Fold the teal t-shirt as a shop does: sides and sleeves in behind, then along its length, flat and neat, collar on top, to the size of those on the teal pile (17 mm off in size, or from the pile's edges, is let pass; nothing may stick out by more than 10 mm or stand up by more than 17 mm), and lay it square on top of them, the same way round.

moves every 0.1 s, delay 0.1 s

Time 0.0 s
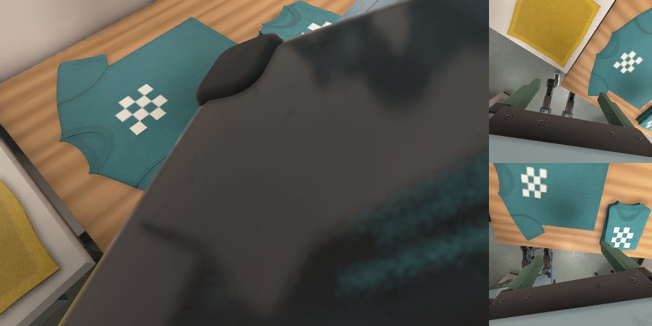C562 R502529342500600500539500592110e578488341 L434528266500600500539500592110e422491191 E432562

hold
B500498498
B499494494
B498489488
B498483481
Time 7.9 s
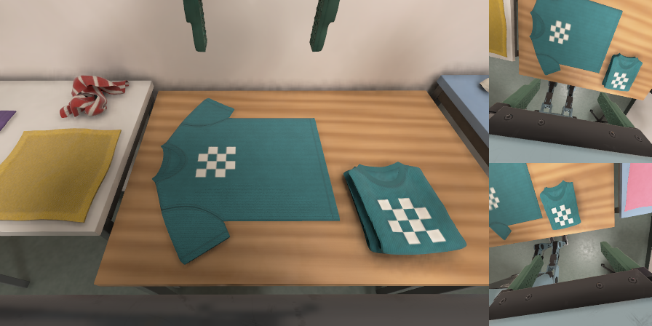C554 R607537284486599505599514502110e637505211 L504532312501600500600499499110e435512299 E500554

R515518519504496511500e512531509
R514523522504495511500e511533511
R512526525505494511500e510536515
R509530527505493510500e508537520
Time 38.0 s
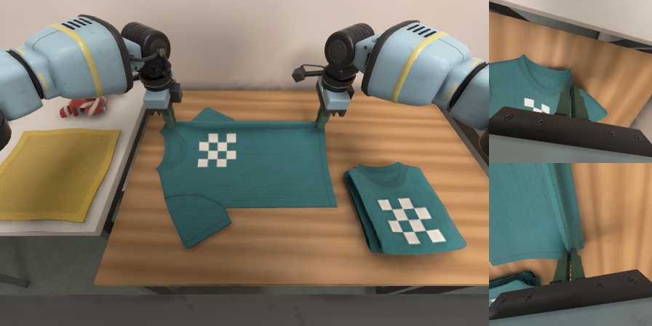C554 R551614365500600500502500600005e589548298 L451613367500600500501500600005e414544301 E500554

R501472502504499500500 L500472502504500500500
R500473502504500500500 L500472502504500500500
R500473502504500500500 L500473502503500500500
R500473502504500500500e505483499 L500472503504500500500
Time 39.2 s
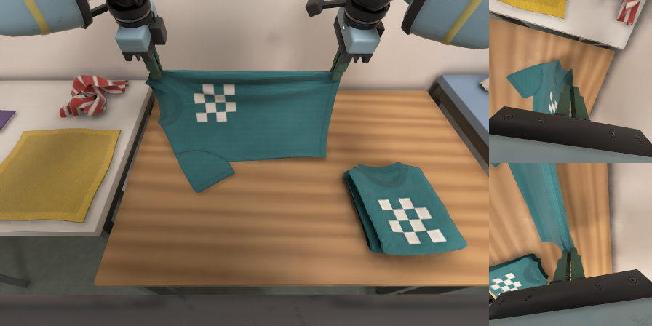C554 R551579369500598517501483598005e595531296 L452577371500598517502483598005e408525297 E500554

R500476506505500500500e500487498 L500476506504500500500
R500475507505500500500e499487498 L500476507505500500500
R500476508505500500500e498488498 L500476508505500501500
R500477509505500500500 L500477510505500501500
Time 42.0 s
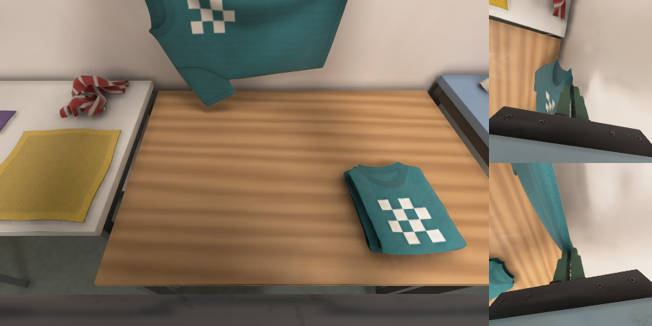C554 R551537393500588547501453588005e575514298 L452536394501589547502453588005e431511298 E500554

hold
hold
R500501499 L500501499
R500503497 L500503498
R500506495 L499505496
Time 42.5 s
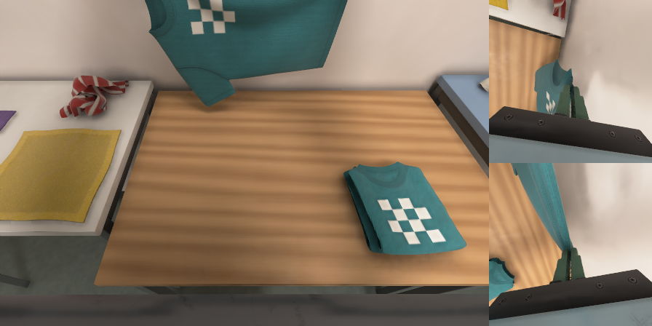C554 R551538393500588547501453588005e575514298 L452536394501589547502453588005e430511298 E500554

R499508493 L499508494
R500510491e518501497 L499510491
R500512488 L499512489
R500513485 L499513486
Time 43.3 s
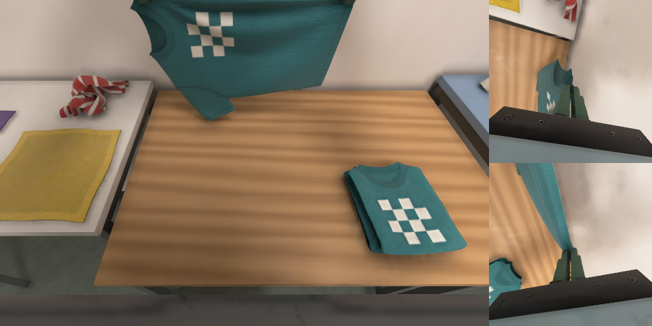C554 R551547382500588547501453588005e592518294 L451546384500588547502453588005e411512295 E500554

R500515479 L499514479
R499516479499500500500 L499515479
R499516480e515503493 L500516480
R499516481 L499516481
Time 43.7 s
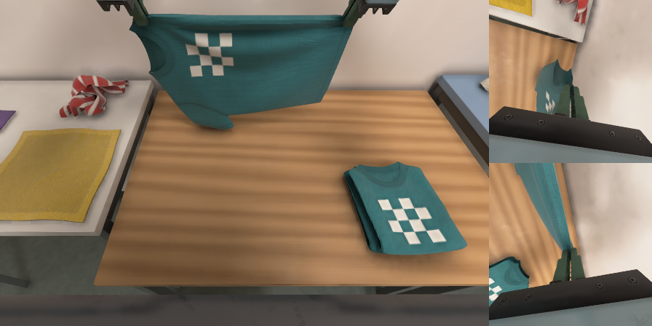C554 R550554373500588547501453588005e600521291 L451552375500588547502453588005e401513291 E500554

R499516481 L499516481500500500500
R499519481500500500500 L499518481
R500518482 L499517482501500500500
R500518482 L499518483
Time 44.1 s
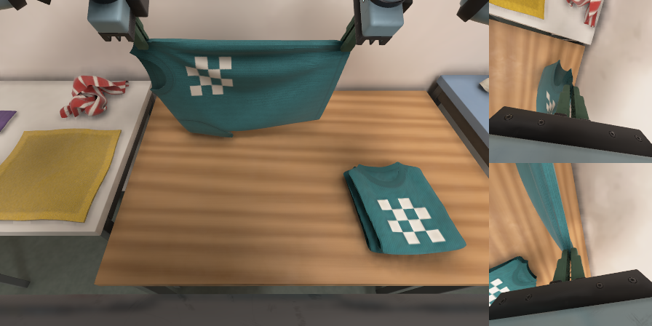C554 R550562365500588548501452588005e607524288 L451560367500588547501453588005e395515289 E500554

R499518482500500500500 L499518483
R499518483501500500500 L499518482
R499518483 L499518483
R499518483 L499519483501500500500
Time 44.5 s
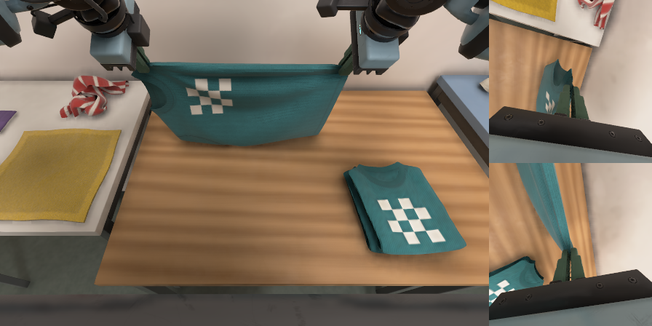C554 R550570358500587549501451587005e611527285 L450568359500588548501452588005e389518286 E500554

R500519483e507503495 L500519483
R500519483e507504495 L499518483e491503494
R499518483501500500500 L499518483
R499518483 L499517483501500500500
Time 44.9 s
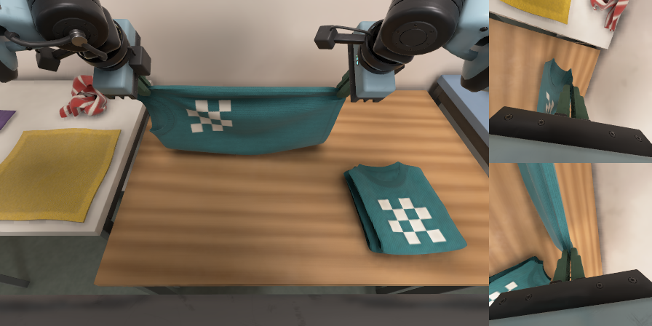C554 R549577350500587549501451587005e615530283 L450576352500587549502451587005e385521284 E500554

R499519483 L499520483
R499518483 L499518483
R500518483 L499518483
R500518483501500500500 L499517483501500500500
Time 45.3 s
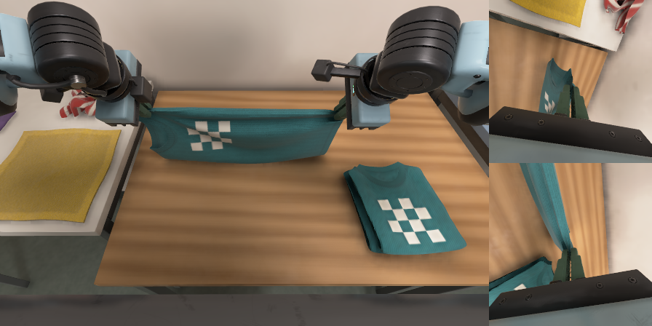C554 R549585343500587550501450587005e618533281 L449584344500587550501450587005e382524282 E500554

R499518483 L499518483
R499518483501500500500 L499518483501500500500
R499518484 L499517484501500500500
R499518484501500499500e501506499 L499518483501500500500
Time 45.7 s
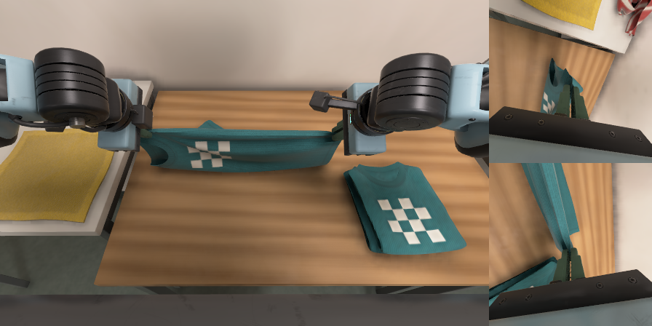C554 R548592336500586551501449586005e620538279 L449590338500586551502449586005e379528280 E500554

R499518483502500499500e503506498 L499518483501500500500
R499517483e504508497 L499517483502500500500
R500517483501501500500e504510497 L499518483
R500517484e502510498 L499517484501500500500
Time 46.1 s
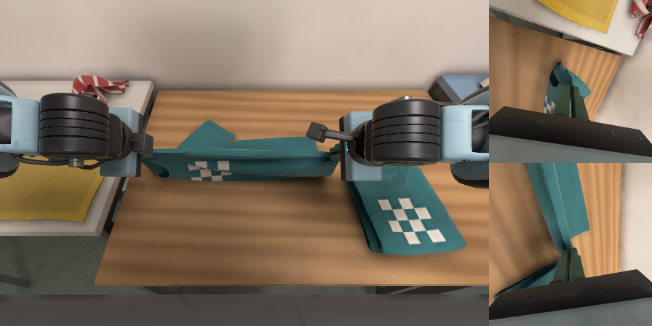C554 R548601328501585553501447585005e621541278 L448599330500585553501447585005e377532279 E500554

R499518484501500500500e502510498 L499517484501500500500
R499517484 L499517483501500500500
R500518483501500500500 L499518482501500500500
R500517483502500500500 L500517483502500500500e499509500
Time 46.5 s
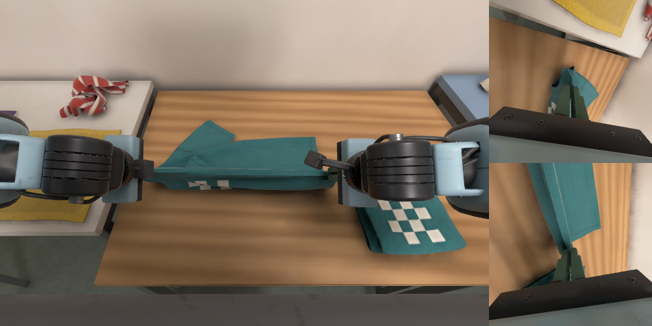C554 R547608322501584554501446584005e622545278 L448606323501584554501446584005e376537278 E500554

R500517483 L500517483
R500516483 L500516483
R500516483501500500500 L499516483501500500500
R500516483 L499516483
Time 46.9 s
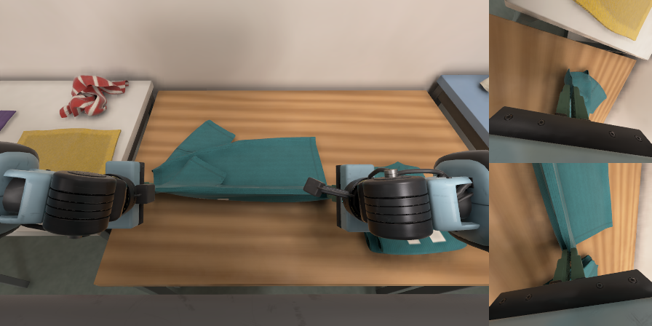C554 R547616314501583556501444583005e622551276 L448614315501583556501444583005e375541278 E500554

R500514485 L500515484
R500513486 L500513486
R500512487501500500500e498507500 L500511488501500500500
R500509490 L500509489
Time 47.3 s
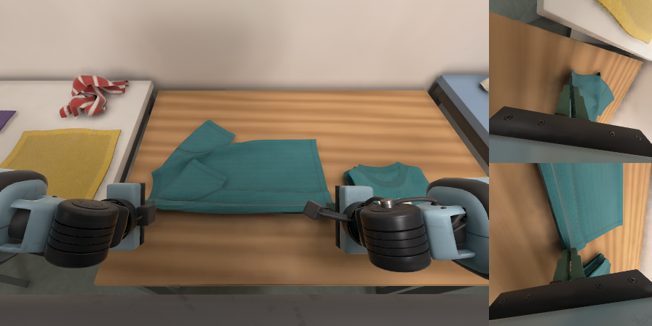C554 R547622307501582557501443582005e622556275 L448620308501582557501443582005e375547277 E500554

R500507492 L500507491
R500506494 L500505494
R500503497 L500503497
R500501499
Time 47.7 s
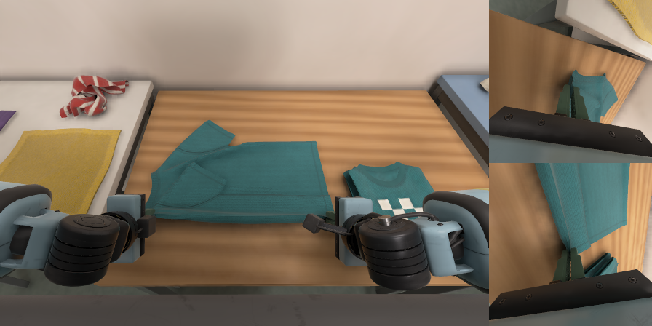C554 R547625304500582557501443582005e622558275 L448623305501582557501443582005e375550277 E500554

hold
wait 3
R500500499499500500512 L500500499499500500511
R500499499498500500518 L500499499498500500517
R500499498497500500500 L500499499497500500500
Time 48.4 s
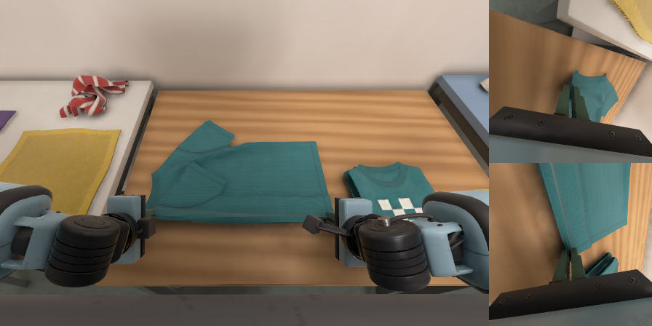C554 R547625304500582557501443582013e622558275 L448623305501582557501443582013e375550277 E500554

R500499497496500500500 L500499498496500500500e501493502
R500499496495500500500 L500499496495500500500
R500499495495500500503 L500499495495500500503
R500500493494500500500 L499500493494500500500
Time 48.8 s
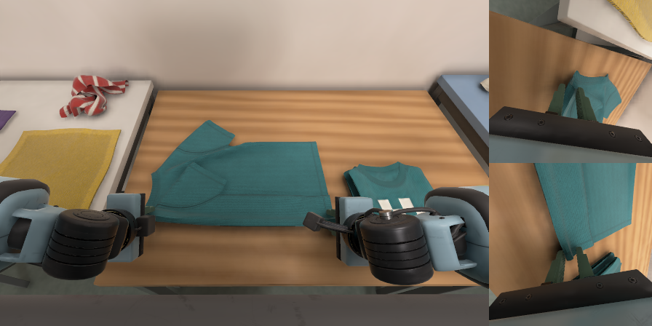C554 R547624302501585552501448585023e622557275 L448622304501586552501448586022e375547278 E500554

R500500491492500500500 L499500491492500500500
R500500490491500500500 L500500490491500500500
R500499489490500500500 L501499489490500500500
R500498489490500500500 L500498489490500500500
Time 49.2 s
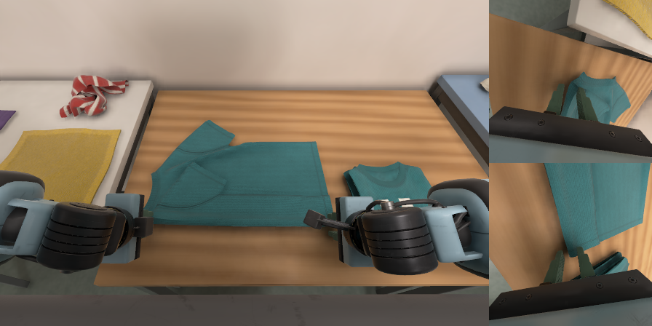C554 R547624299500591542501458591026e622555275 L447622300501591542502458591025e375545277 E500554

R500496490491500500503 L500496490491500500503
R500493491492500500500 L500493492492500500500
R500490493493500500500 L500489493493500500504
R500485496494500500500 L500485495494500500500e500487499
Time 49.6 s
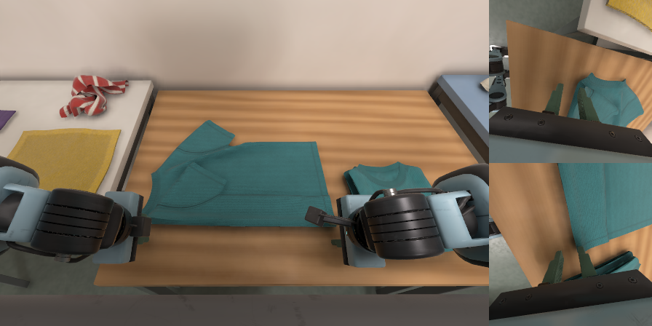C554 R547622294500596530501470596029e623553275 L448620296500596529502471596028e374543277 E500554

R500482498495500500504 L500482498495500500500e500484499
R500479503495500500500 L500479504495500500500
R500478507495500500500 L500478508495500500500
R500481510496500500500 L500481512496501501500
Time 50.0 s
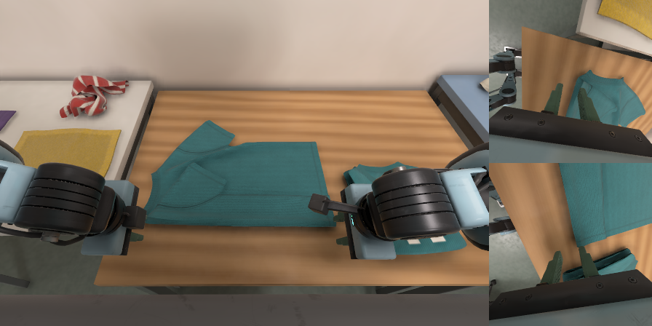C554 R547615294500598522502478598033e623548276 L447613295500598522502478598030e374537276 E500554

R500486512497500500500 L501484515496502501504
R500485516497500500500e498487503 L501482522496503501500
R500481522497500500500 L502479528495505501500
R499483525496500500500 L502483532495506500500
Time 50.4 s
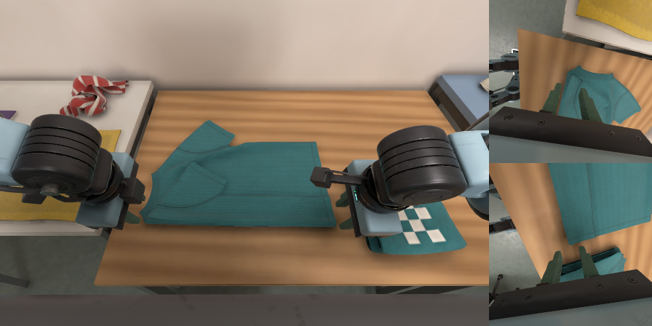C554 R547607299500599516502484599033e623542277 L448605302500599515505485599034e375531277 E500554

R500488526496500500500 L502490534496506500500
R500493527496500500500 L504495535497506501500e514494513
R500498528497500500503 L506498535498507501500
R500500530498500500500 L507499536498507501500
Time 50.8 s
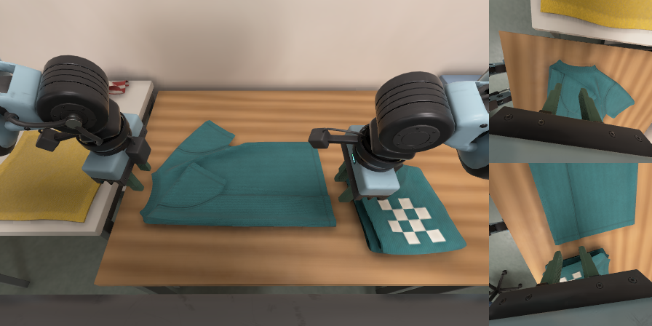C554 R547602310500600510502490599033e620539279 L449600316500600509514491599034e380528281 E500554

R499501530 L508500536498506500500
R499501531499500500500 L510499537499506500500
R500502531498500500500e487499511 L512499537499507500500
R500503532498500500500e486499511 L514499538498507501500
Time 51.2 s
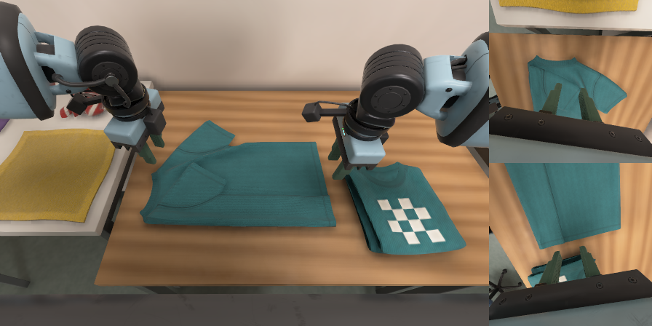C554 R547602323500600507501493600036e616540284 L453599332500600506524494597034e389529289 E500554

R500503533498500500500e484501512 L516500538498506501500
R500504535498500500500e483503512 L517499540499507500500
R500507534498500500500e482504512 L517501540499507500503
R499507535499500500500 L519499540499506500500
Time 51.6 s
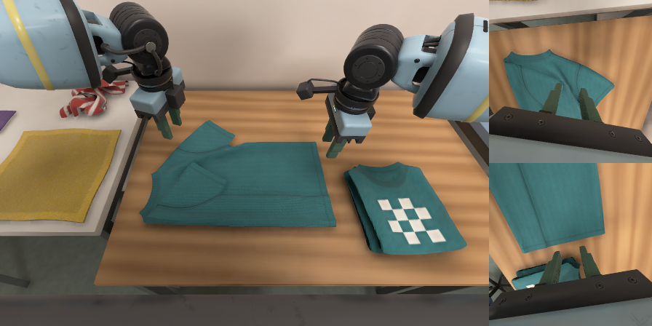C554 R547604338500600503501497600036e608540289 L460599349500600502534498594034e403531297 E500554

R500508534499500500500 L520500539499506501500
R500508529499500500500 L517501532499505501500
R500507521 L512500524499504500500
R500503510500500500500 L505500512
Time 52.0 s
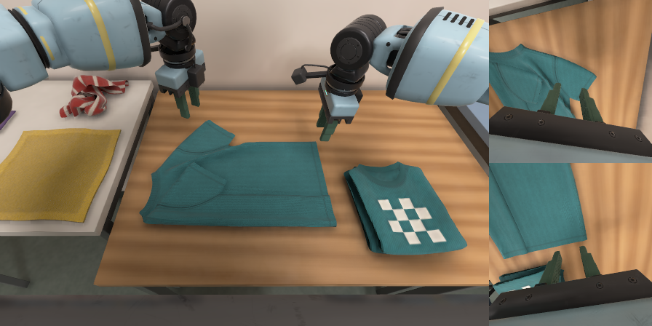C554 R547606350500600500501500600036e599542294 L468598363500600500541500591037e423535303 E500554

R499500503
hold
hold
R501502500 L502501501
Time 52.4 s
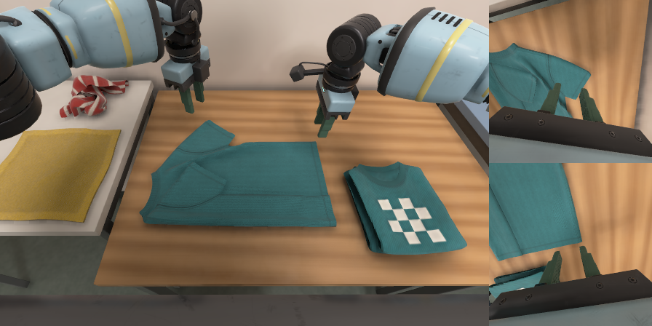C554 R547608354500600500501500600036e597543295 L470599368500600499544501590037e428537303 E500554

R500504501 L505503501500501500500
R500507501 L508507501500503500500
R499510501 L510510502500504500500
R499513502 L512513503500505500500
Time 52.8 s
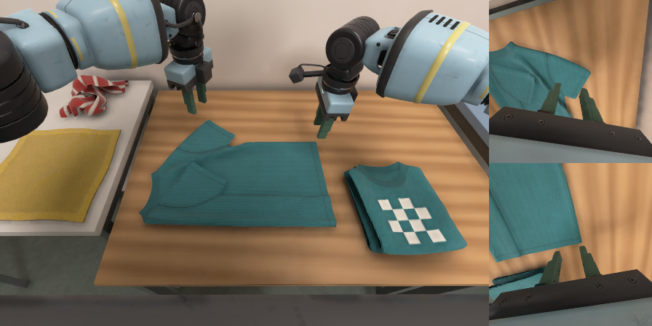C554 R547609354500600500501500600036e597544295 L472600368500600499545500589037e430538304 E500554

R499515502500500500497 L513516503501506500500
R499516502 L513519502501507500500
R499516502 L511521502500507501500
R499516502e496505501 L509522502500507500500
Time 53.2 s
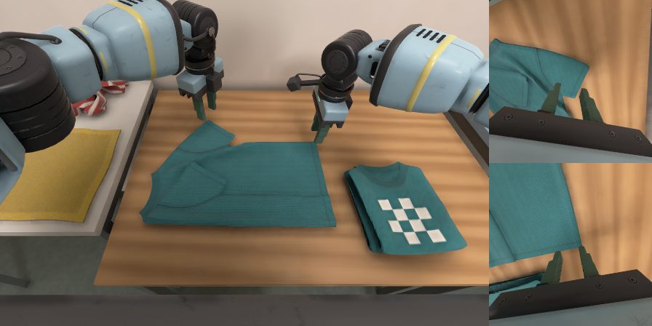C554 R547615355500600500501500600033e595547296 L477607369500600500553500585037e436542304 E500554

R500516501e496504501 L507523501500506500500
R500516500 L504524500500505500500
R500516500 L502524500500505500500
R500514500 L500523500
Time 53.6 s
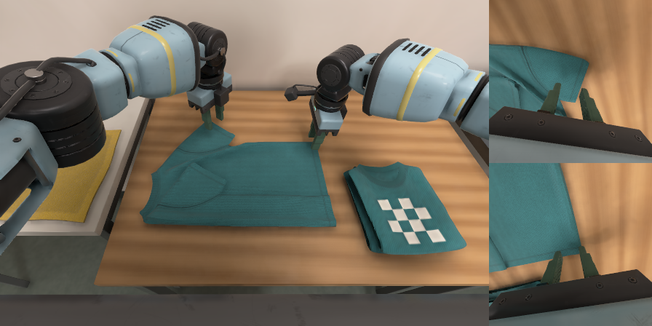C554 R547623356500600500501500600033e593550296 L480617370500600500561500580037e444549303 E500554

R499511500 L500520501
R500508500 L500514500
R500505500 L500510499
hold
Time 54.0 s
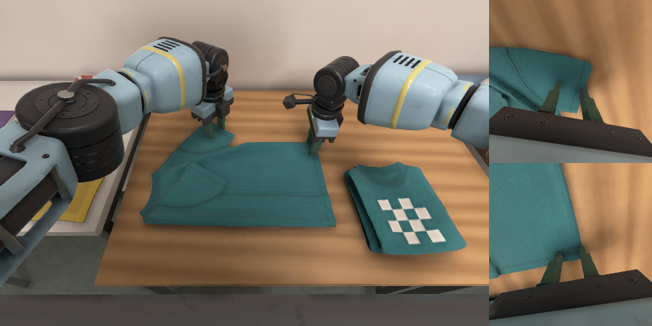C554 R546628356500600500501500600033e592553296 L480626369500600500563501578037e447554302 E500554

L500502501500500500497
L500502501500500500509
hold
hold
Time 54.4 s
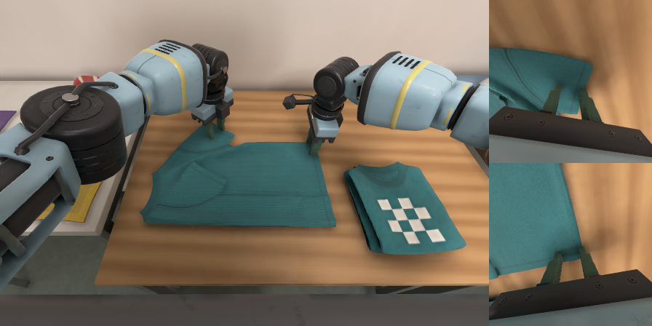C554 R546628356500600500501500600033e592553297 L480626370500600500563500578036e448555302 E500554

hold
hold
R500502500500500500496 L499502499500500500496
R500502499500500500492 L499502498500500500490
R500502498 L498502498
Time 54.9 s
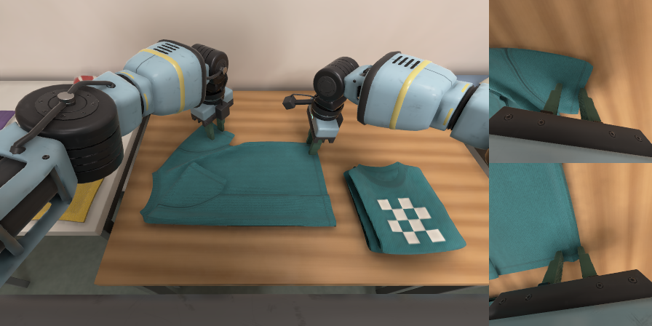C554 R546628356500600500501500600025e592553297 L480626370500600501563500578026e447554302 E500554

R501503497500500500496 L498502498499500500497
R501503497 L498502497
R501503497500500500496 L498502497499500501495
R500503497 L497502497
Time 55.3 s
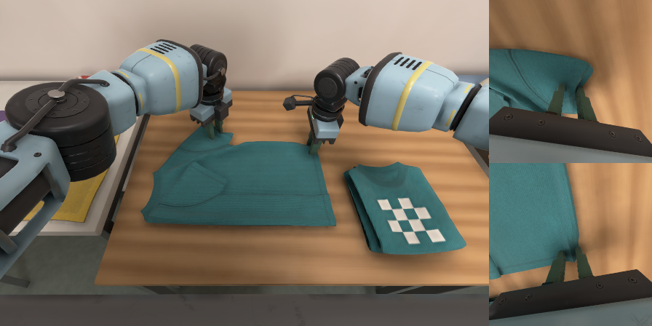C554 R546628355500600500501500600017e593553296 L479626369500600500563500578018e444554302 E500554

R500503497499500500496 L498502497500500500496
R500502497 L498502498
R500503497500500500497 L498502498499500500496
R501503497 L497502497
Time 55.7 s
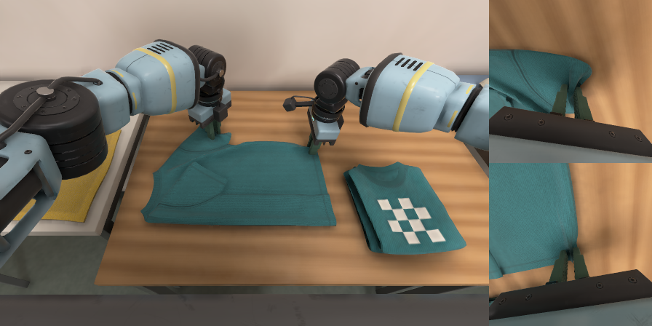C554 R546628354500600500501500600009e594553296 L479626368500600500563500578011e442553303 E500554

R501502497500500500495 L497502497500500500495
R500503497499500500495 L498502497500500500495
R500503497 L498502498
hold
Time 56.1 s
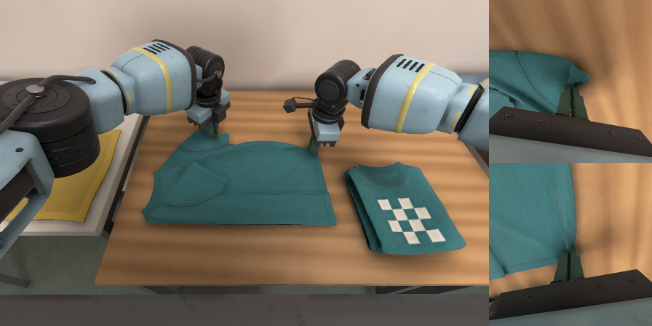C554 R546628353500600500501500600003e595553295 L478626367500600500563500578004e439553303 E500554

L499502499
hold
hold
R501501499 L499500500499499501500
R501499500 L499496500500498502500
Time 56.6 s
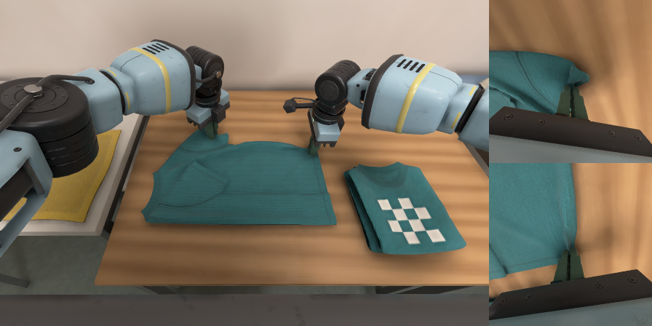C554 R546628353500600500501500600003e595553295 L478626367500600500563500578004e439553303 E500554

R501498500500500500500 L499492500500497503500
R500496500501500500500 L498487501500495503500
R500494499 L499483500500494504500
R500493499501500500500 L498481499501493505500
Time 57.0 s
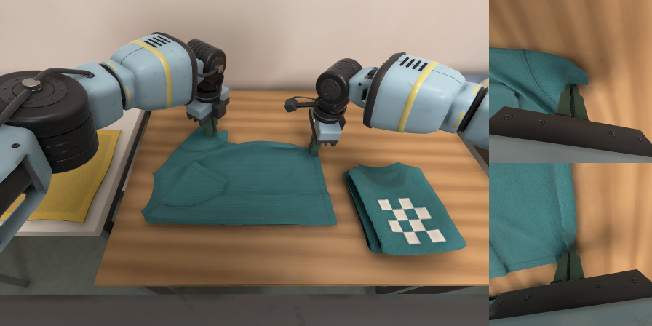C554 R546626352500600501501499600003e596553295 L477622367496600500558502581004e439551303 E500554

R500493498502500500500 L498480497501492506500
R501493498 L497479495501491506500
R501493497501500500500 L498479491501492506500
R501494496501500500500 L498480488501492506500
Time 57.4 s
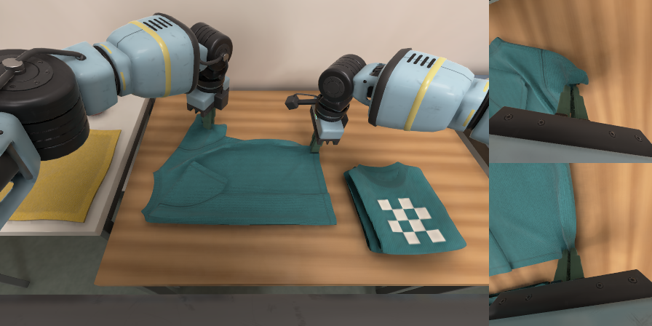C554 R547623352500600503501497600003e597551294 L476613365487599501547506588004e439545304 E500554

R500494495501500500500 L498482486502490506500e492480500
R500494495502500500500e506493498 L498483484504488506500
R501494494503500500500 L498484482505488506500
R500495493504500500500 L498486480505488506500
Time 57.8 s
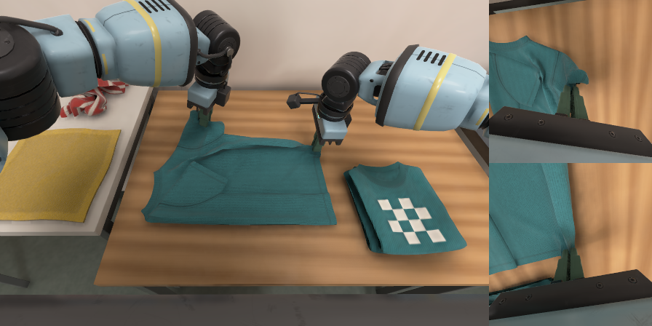C554 R547621350500600505501495600003e600549293 L475606360479598502535506593004e435536304 E500554

R500497492505500500500 L499490479505488505500
R500496493506501500500 L500492478505488505500
R500497492507501500500 L500494477506488506500
R500498492507500500500 L500497477507488505500
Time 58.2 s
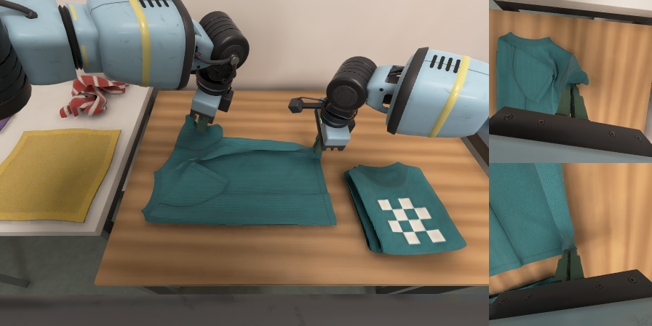C554 R547619347500599514502486599003e605547291 L475601349470595506516499599004e431530303 E500554

R500500492507500500500 L500499478508489502500
R500500493506500500500 L500500479508491500500
R500500493505500500500 L500501482508493499500
R500500495505500500500 L500503486507495499500
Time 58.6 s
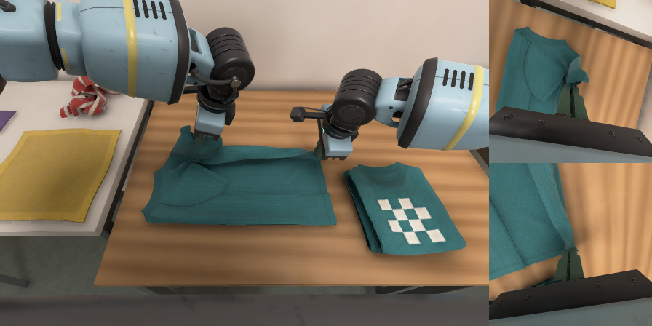C554 R547618343500597524502476597003e609547288 L475600340466593512501487599004e428526302 E500554

R500501497 L500503490504496499500
R500501498502500500500 L500501494502497499500
hold
L500500499
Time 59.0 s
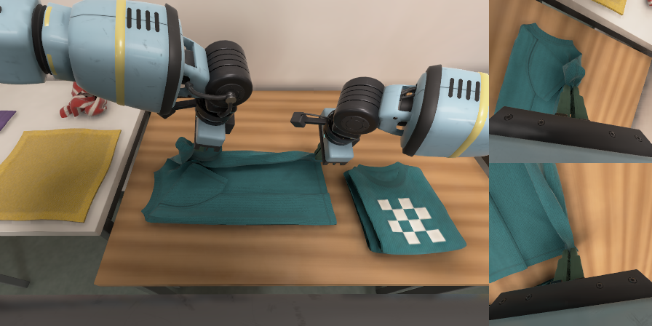C554 R547619342500596528502472596003e611547287 L475601336466593516495481598004e425524302 E500554

hold
hold
hold
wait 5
L500500501500501500500
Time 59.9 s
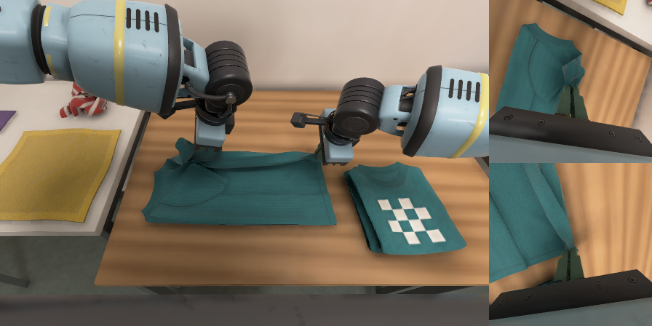C554 R547619342500596528502472596003e611547287 L475601336466593516495481598004e425524302 E500554

L500499503499501501500
R501500501 L499498506497502501500
R501499502 L499498508495504500500
R501499502 L499498509494504500500
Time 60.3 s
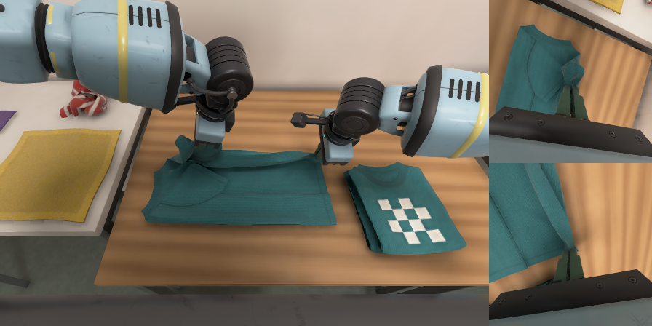C554 R547619342500596528502472596003e611547287 L474601338466593514498484599004e426524302 E500554

R501498501 L499499510494504501500
R501498501 L499499512495505501500
R501499502 L498500512495504501500
R500499502 L498500512496503501500
